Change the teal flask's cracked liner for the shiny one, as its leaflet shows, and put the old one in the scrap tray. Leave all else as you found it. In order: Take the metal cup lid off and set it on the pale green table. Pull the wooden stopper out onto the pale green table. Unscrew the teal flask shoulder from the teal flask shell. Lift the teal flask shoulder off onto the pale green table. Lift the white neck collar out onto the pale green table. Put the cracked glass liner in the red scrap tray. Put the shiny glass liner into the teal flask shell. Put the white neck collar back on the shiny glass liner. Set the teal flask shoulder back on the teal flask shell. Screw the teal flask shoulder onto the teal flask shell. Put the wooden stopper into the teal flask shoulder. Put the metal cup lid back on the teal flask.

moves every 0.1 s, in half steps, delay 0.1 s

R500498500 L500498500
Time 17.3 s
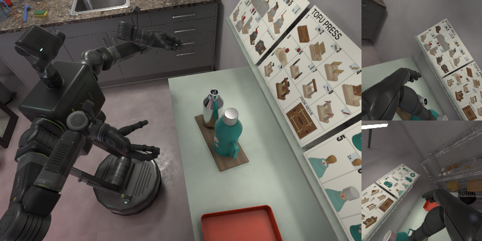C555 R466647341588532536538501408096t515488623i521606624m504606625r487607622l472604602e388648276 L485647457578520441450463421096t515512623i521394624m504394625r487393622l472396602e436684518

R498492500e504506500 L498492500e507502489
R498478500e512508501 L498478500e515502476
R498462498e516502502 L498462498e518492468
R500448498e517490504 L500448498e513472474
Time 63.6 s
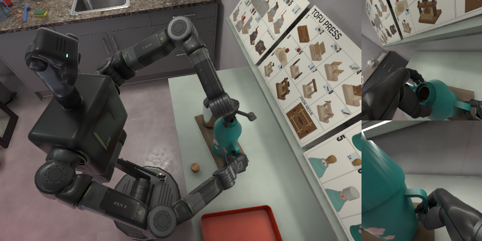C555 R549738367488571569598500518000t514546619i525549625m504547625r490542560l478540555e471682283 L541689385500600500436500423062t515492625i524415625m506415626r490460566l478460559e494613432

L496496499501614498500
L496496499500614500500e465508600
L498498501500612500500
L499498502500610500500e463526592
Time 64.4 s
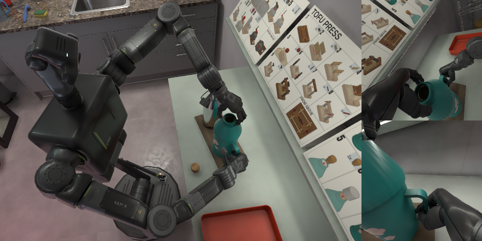C555 R549738367488571569598500518000t514546619i525549625m504547625r490542560l478540555e471682284 L541689385500600501415500553062t515492625i524415625m506415626r490460566l479461560e482619463

Ri499497499 L501498498498574499500e500552525
L500498500498574499500
L499498502500576500500
L498498499500582500500
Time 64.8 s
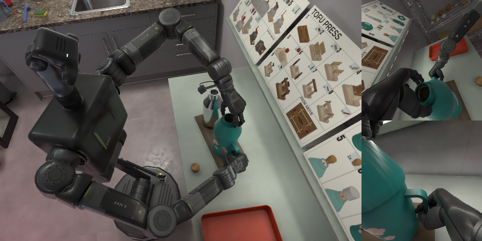C555 R549738367487571569598500518000t514546619i525549625m504547625r490542560l478540555e471682283 L541689385500600500452500588062t515492625i524415625m506415626r490460566l479461560e483629467

L497498497500588500500
L497498497500598500500
Ri499497499 L497498497500608500500
L497498497500614500500e555522409
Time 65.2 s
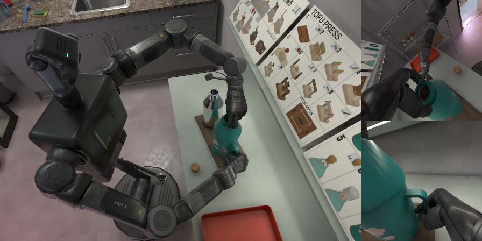C555 R549738367487571569598500518000t514546619i525549625m504547625r490542560l478540555e471682283 L541689385500600500515500599062t515492625i524415625m506415626r490460566l479461560e490638459

L497498497501616498500
L499498498501616498500
L497500497502616499500e541504376
L496498499502588501500
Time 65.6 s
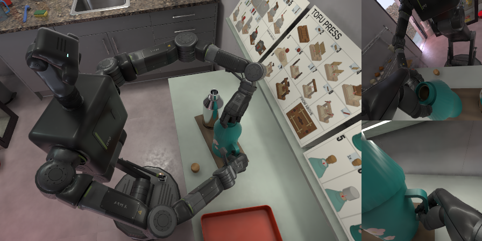C555 R549738367487571569598500518000t514546619i525549625m504547625r490542560l478540555e471682283 L541689385500600499581501559062t515492625i524415625m506415626r490460566l479461560e499640438

L496496499502546501500
hold
hold
hold
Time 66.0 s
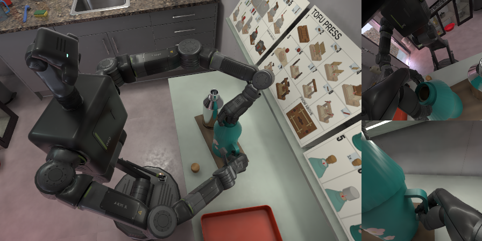C555 R549738367488571569598500518000t514546619i525549625m504547625r490542560l478540555e471681283 L541689385500600499591501542062t515492625i524415625m506415626r490460566l479461560e501640432

hold
Lt500501500i500501500m500501500
Lt500496500i500505500m500505500
hold
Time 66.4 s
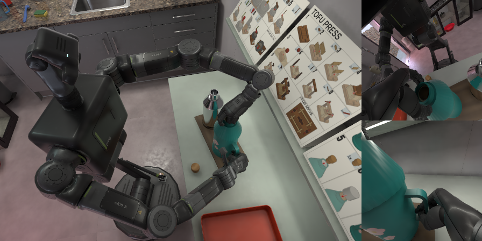C555 R549738367487571569598500518000t514546619i525549625m504547625r490542560l478540555e471682283 L541689385500600499591501542060t515492625i523416625m506416626r490460566l479461560e501640432

Lt500496500i500505500m500505500
Lt500496500i500505500m500506500
Lt500496500i500505500
Lt500501500i500500501m500501499
Lt501485498i499506499m500507498r500500499l500500499
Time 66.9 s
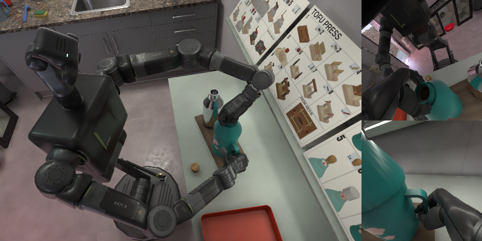C555 R549738367487571569598500518000t514546619i525549625m504547625r490542560l478540555e471682283 L541689384500600499591501542051t515488625i524422625m506421626r490460566l479461560e501640432

Lt502470494i499514498m500514496r500500497l500500497
Lt503461489i498519496m500519494l501500497
Lt503463490r500500497
Rt496498500i499498499 L498496499500490500500t503462488i498522495m500522493r500500497l501499497
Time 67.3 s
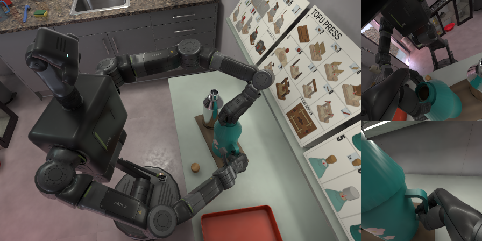C555 R549738367487571569598500518000t514546619i525549625m504547625r490542560l478540555e471682283 L541689385500600499591501542048t515485624i524422625m506422625r490460563l479461557e501640432

L498496499500474500500
L498496499501446498500r500500497l500500498
L496496499501414498500r500500497l500500498e475492586
Ri500499500 L496494499500392500500
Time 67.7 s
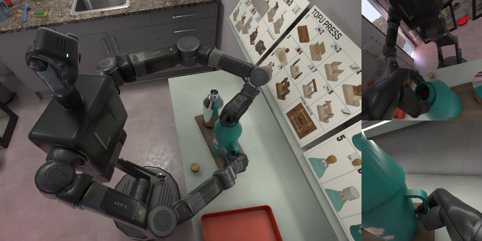C555 R549738367487571569598500518000t514545619i525547625m504546625r490542560l478540555e471682283 L541689384500600500572499569047t514485624i525423625m507422625r490460559l479460554e498640441

L496494501500382500500
L498494499500382500500t505461488i497520495r500499498l500499498e446482600
L498494499498386499500
L497494497499392498500e452456562
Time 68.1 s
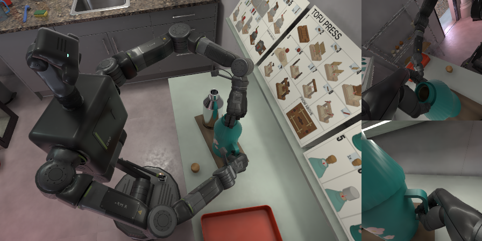C555 R549738367487571569598500518000t514545619i525548625m504547625r490542560l478540555e471682283 L541689385499600501502499600047t514485624i525423625m507422625r491459557l479459552e489636461

L497494497499404498500t506461488r499499499l500499499
L497494497499414498500e472444519
L497494497498420499500
L497494497500424500500m499521494r500498500
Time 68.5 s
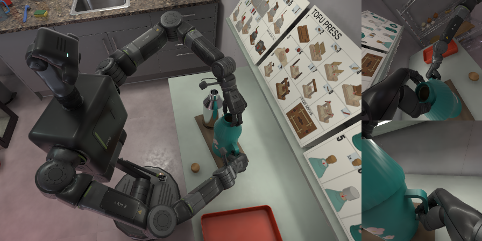C555 R549738367487571569598500518000t514545619i525548625m504547625r490542560l478540555e471682283 L541689385500600500444500583047t515485624i525423625m507423625r490459556l478458551e482626466

Ri500499500 L497496497500426500500e498472491
L497496497502420499500e509498488
L497494497501410498500
Rt496498500i499501500m499504501 L499494498501402498500
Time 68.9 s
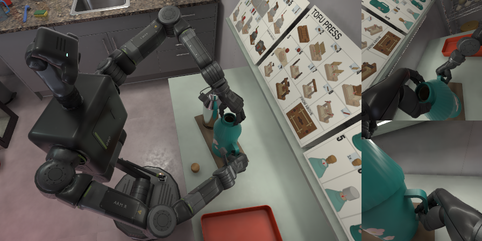C555 R549738367488571569598500518000t514545619i526548625m504547625r490542560l478540555e471682283 L541689385500600500409500542047t516485624i525423625m506423625r490457556l478458551e483623464

L499494498500394500500
L499494496502386501500e542470412
Rm500503502 L499494498502382501500
Rt496485502i500501500m500505502r500499506l501499505 L499494498504390499500
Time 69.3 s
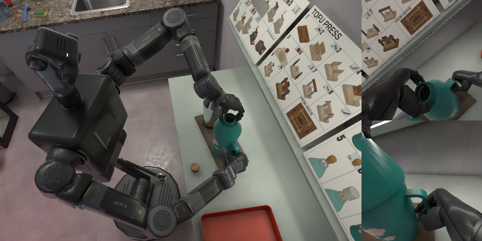C555 R549738367488571569598500518000t514546618i525550625m503548625r490542560l478540555e471682283 L541689385500600499405499468047t516486624i525423625m506423625r490457556l478458551e491619449

Rt496486502i500499500m500503502r500499504l501499503 L499492498502416499500e529494423
Ri499499500r500500501l500500501 L498488499502444501500e517492444
Rt500506498i498493498m500497498r500500498l500500498 L498488501502460501500
Rt503519494i496489495m500493495r500500497l500500498 L496490501502466501500
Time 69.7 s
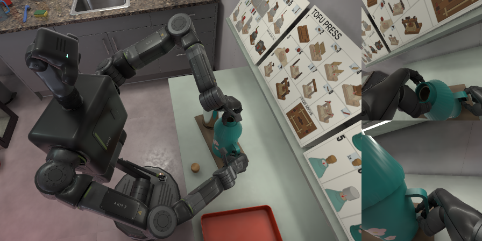C555 R549738367487571569598500518000t510534620i525549625m504548625r490541563l478540557e471682283 L541687385500600499429500430047t516486624i524423625m506423625r490457556l478458551e494618438

Rt504520493i496489495m500492495r500500497l501501498
Rt503514495i497494497m501494496l501501498 L497496497500492500500
Rt502504499i499500500m502498499r500500497l501501498
Rt501495502i500503502m502502501r500501497l500500498
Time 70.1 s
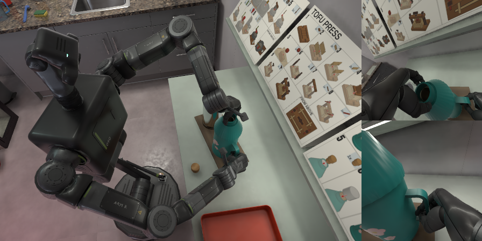C555 R549738367487571569598500518000t512543618i523544623m502547624r490541560l479540554e471682283 L541687384500600500436500423047t517486624i524423625m506423625r490457556l478458551e495618436

Rt500491503i501504502m502503502l500500498
Rl500501498 L498482499
Rt500495502r500500501l500501500 L498456499
Rt502509498i499496498m500496498l500500501 L498430499
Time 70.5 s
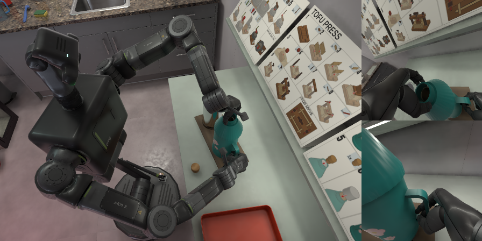C555 R549738367487571569598500518000t512534621i524548625m504549625r490542558l479541552e471682283 L541683385500600500435500424047t517486624i524423625m506423625r490457556l478458551e495616436

Rt503519494i497492496m500492495 L496418499e484462500
Rt503520493i497492496m500491494r500501499l500500499 L493412502
Rt502512496i498495498m500495497r500501497l500501498 L484414504500502500500
Rt502502500i500499500m502499500 L464422517t502460488m500519494
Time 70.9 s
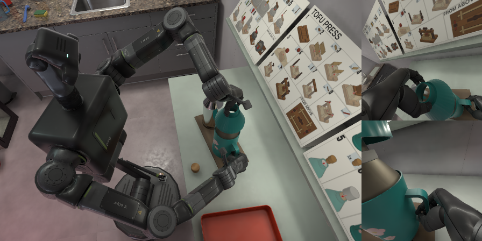C555 R549738367488571569598500518000t513542620i523546624m503547623r490542558l478541552e471682283 L540667385500600499435500424047t517486624i524423625m506423625r490457556l478458551e491609438

Rt501493502i501503501m503503502r499501498l500501498 L441428534502502501500e458452541
Rt500493503i501504501m502504502r500498510l501497508 L422436554502502501500e443446557
Rt500497502 L414442566500502500500e428446568
L413458578e424464581
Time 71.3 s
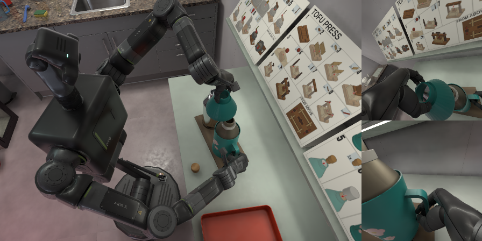C555 R549738367488571569598500518000t513536623i524550625m505551625r490540564l479539557e471682283 L527655394501600500434500425047t516486624i525423625m507423625r490457556l478458551e480600448

Rm501500500r500500502 L417474587499502502500e428488592
Rt501502501 L425494596e436518599
L434512600501502502500e438540601
Rt501502501 L445534603
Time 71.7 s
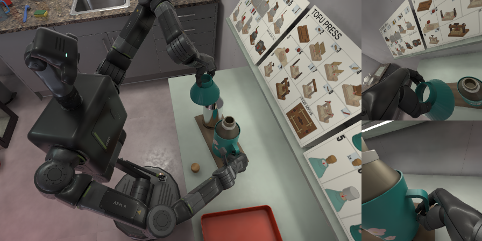C555 R548738367488571569598500518000t514538624i524550625m506551626r490540566l479539559e471682284 L512653413501600499433500426047t516486624i525423625m507423625r490457556l478458551e467601468

Rt501504500 L455550600502502501500
Rt501505500 L464564596
Rt501505498i499497499m500497498 L474574588500502500500
Rt502514494i498493497m499492496r500500497l500501498 L483584580
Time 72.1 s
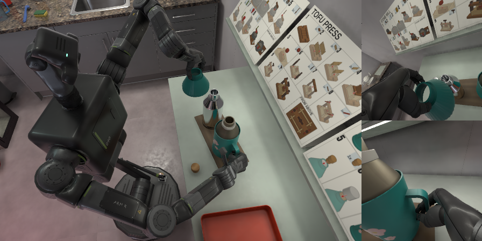C555 R548738367488571569598500518000t515541624i524550625m506551626r490540566l479539559e471682284 L505665432501600499432500427047t516486624i525423625m507423625r490457556l478458551e455619486

Rt502514494i498493497l501500497 L488592575502502501500
Rt501505499i499498499m500497499r500500497l501501497 L493598566502502501500
Rt500501500i500499500m500499500r500500497l501500497 L496604561
Rt501502500r500500497 L498608553500502500500
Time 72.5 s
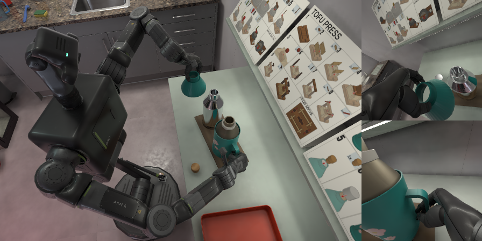C555 R549738367488571569598500518000t515541624i523550625m506550625r490540562l479540556e471682283 L504685446500600499431499428047t516486624i525423625m507423625r490457556l478458551e444640494

Rt501503499m500499499r500501498l500501498 L500612548
Re501500502 L502612540501502498500e458534510
Rt500503499l500501500 L503616534e476512504
Rm500498499 L505622528502502499500e495500503
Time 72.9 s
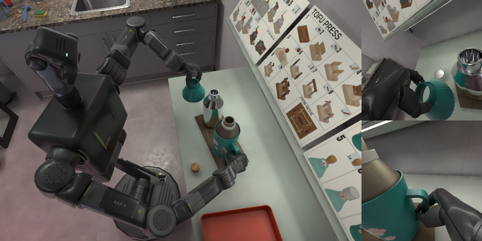C555 R548738367488571569598500518000t515541624i524550625m506550625r490541560l479540554e471682283 L505706455500600499430499428047t516486624i525423625m507423625r490457556l478458551e436648497

L503624521e516496496
L504604509501502498500e531496494
L501586502498504499500e533498492
L500564500e527504491
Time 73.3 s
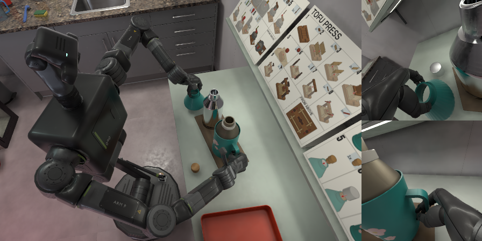C555 R548738367488571569598500518000t515541624i524550625m506550625r490541560l479541554e471682283 L506729458500600500429500430047t516486624i525423625m507423625r490457556l478458551e441648495

Re501500502 L499542498e520508495
L497526497501500498500
hold
hold
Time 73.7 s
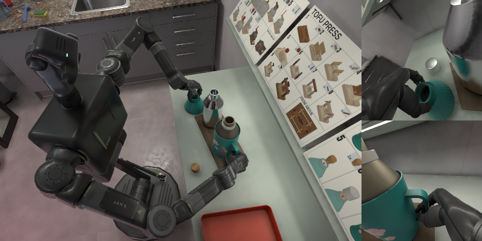C555 R548738367488571569598500518000t515541624i524550625m506550625r490541560l479541554e471682283 L505735458500600500428500430047t516486624i524423625m506423625r490457556l478458551e444649495

hold
Lt502462490m500518495
Lt501481497i498509499m500509498
Lt501500500i500499500m500500501
Lt500501500m500499500
Lt500501500i500498500m500498500
Lt500501500i500498500m500498500
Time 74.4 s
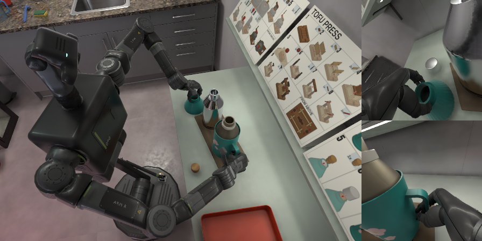C555 R548738367488571569598500518000t515541624i524550625m506550625r490541560l479541554e471682283 L506735458500600500428500430053t516489625i524421625m506421626r490457556l478458551e444649495

Lt500502500i500497500m500497500
Lt500508499i500492500m500491500r500500503l500501501
Lt500510499i500488500m500484499r500502506l500502505
Lt499507500i499492500m500487499r500501504l500501504
Lt499502501m500497500r500503504l501501506
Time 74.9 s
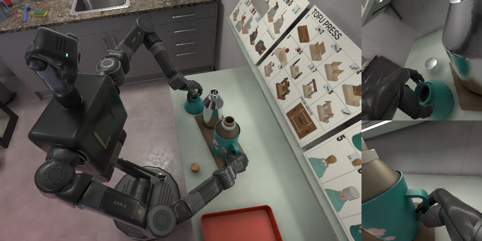C555 R548738367488571569598500518000t515541624i524550625m506550625r490541560l479541554e471682283 L506735458500600500428500430072t516497624i525411625m506409625r490458560l478460554e444649495

Lr500502504
Lt500499500m500503500l501501504
L499482498l500500502
L499458498500502500500m500501500r500499501l500500501
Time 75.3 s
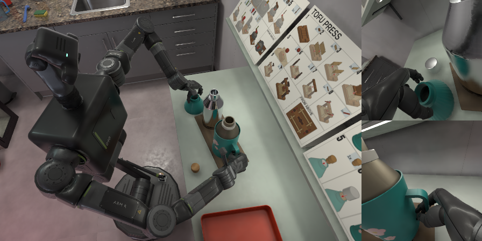C555 R548738367488571569598500518000t515541624i524550625m506550625r490541560l479541554e471682283 L506735458500600500428500430073t515497625i524409625m506409625r490460565l479461559e444649495

L501430496499506498500r500499501
L504408493495512495500
L515398483490516491500
L524396473483516487500
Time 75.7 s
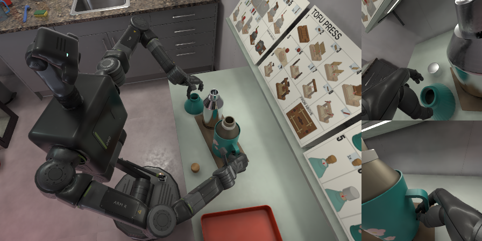C555 R548738367488571569598500518000t515541624i524550625m506550625r490541560l479541554e471682283 L507721457503600497425500434072t515497624i524409625m506410625r490460566l479461559e434648497

L533398461477516484500
L540402453474518481500
L542410445472518480500
L546416438472518480500
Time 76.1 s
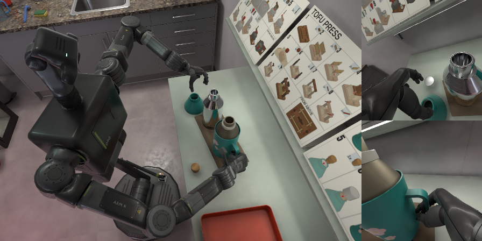C555 R548738367488571569598500518000t515541624i524550625m506550625r490541560l479541554e471682283 L514702449512597482417500444072t515497624i524409625m506410625r490460566l479461559e429648498

L548424430476516483500
L550430422478516488500
L550440414484516491500
L549448408489518495500
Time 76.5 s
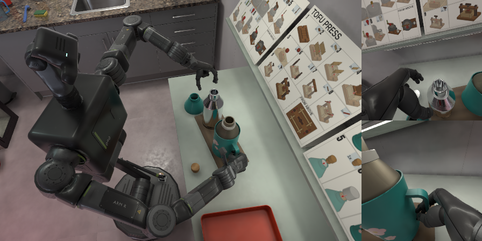C555 R548738367488571569598500518000t515541624i524550625m506550625r490541560l479541554e471682283 L524687434519592464412500453072t515497624i524409625m506410625r490460566l479461559e439646496

L547456401497518497500e596466466
L545464394506518502500e609456455
L542476389515516504500
L537488386521516508500
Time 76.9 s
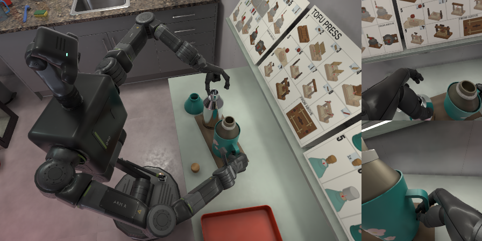C555 R549738367488571569598500518000t515541624i524550625m506550625r490541560l479541554e471682283 L534679415514591462406500465072t515497624i524409625m506410625r490460566l479461559e461638487

L531500384527516507500
L526512389531516508500
L518522403529516506500e588472403
L509532426522516504500e559482427
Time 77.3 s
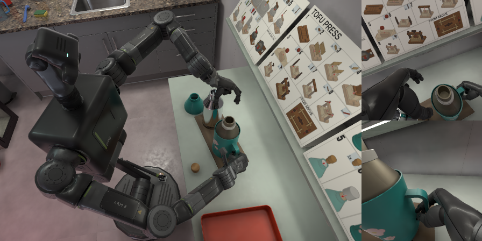C555 R549738367488571569598500518000t515541624i524550625m506550625r490541560l479541554e471682283 L540681393505598479403500475072t515497624i524409625m506410625r490460566l479461559e482631468

L503540457512516501500
L499548479504516501500
L498550491500512500500
L498546493
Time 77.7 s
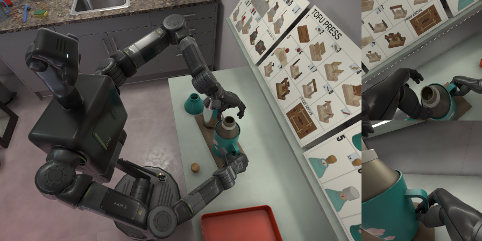C555 R548738367488571569598500518000t515541624i524550625m506550625r490541560l479541554e471682283 L541690385502599486401500486072t515497624i524409625m506410625r490460566l479461559e487633463

L498532493
L498514493
hold
hold
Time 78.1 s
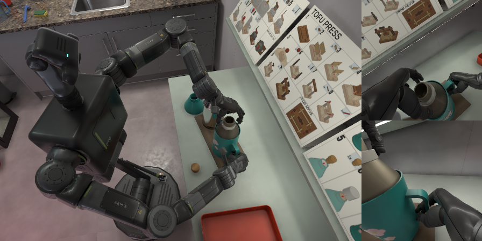C555 R549738367488571569598500518000t515541624i524550625m506550625r490541560l479541554e471682283 L541695385502599486401500487072t515497624i524409625m506410625r490460566l479461559e488635462

L498498499
hold
L498498499
hold
hold
